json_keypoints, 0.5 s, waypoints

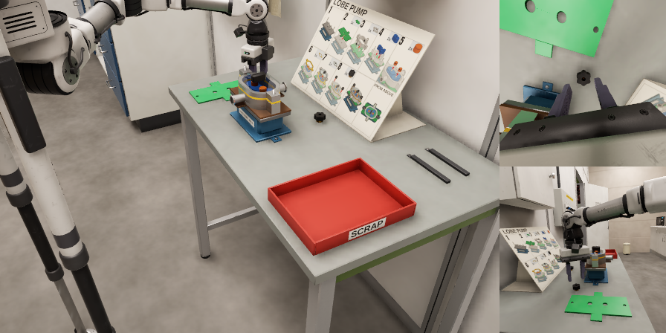R 826 -64 58, 0 0 -100, 99 17 0, 44. Camera -76 -941 633, 56 58 -58, 70 -71 -3
{"arm": {"points": [825.5, -63.6, 177.6, 794.6, -69.7, 57.5, 857.2, -58.8, 57.7]}}

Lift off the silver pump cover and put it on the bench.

{"arm": {"points": [783.7, -104.8, 276.0, 761.7, -91.5, 156.0, 805.8, -118.3, 156.1]}}
